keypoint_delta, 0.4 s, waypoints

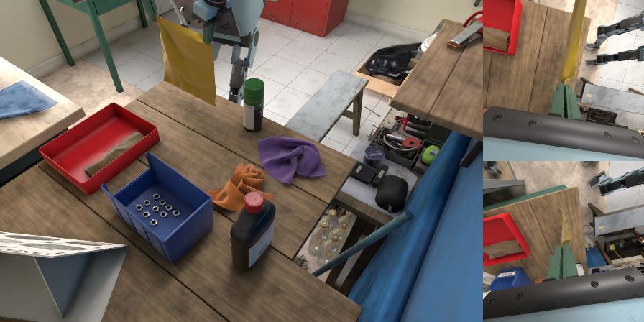R -285 470 1027, 16 98 -12, 60 0 80, 2. L -102 471 891, -24 96 17, 60 1 80, 2. Base. Camera 750, -1 75 66, 100 1 0

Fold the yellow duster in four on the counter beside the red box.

R499501501503500503498500496 L499500501497499496503499503 B500500500
